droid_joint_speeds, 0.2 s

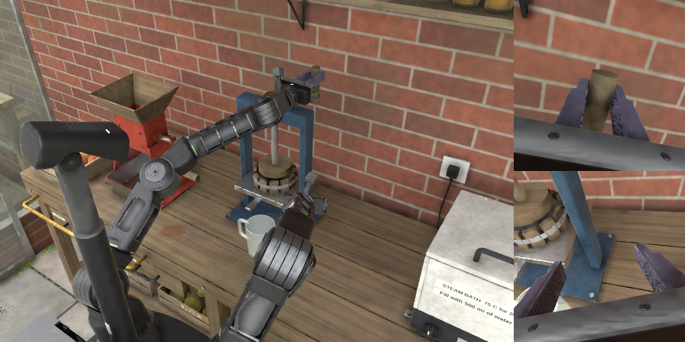R joints -10 12 5 116 108 -6 51, 636 -65 1119, 76 32 -57, 39 -92 0, 87. L joints -3 55 55 44 52 -35 63, 862 45 1418, 100 -5 4, -5 -100 0, 28. Torso joints 581. Camera -348 -608 2038, 65 48 -58, 57 -82 -4

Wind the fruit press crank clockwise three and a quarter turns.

[0.00, 0.00, 0.00, 0.00, 0.00, 0.00, 0.00, 0.21, 0.27, -0.55, 0.12, 1.12, 0.12, -0.59, 0.43, 1.00, 0.000]
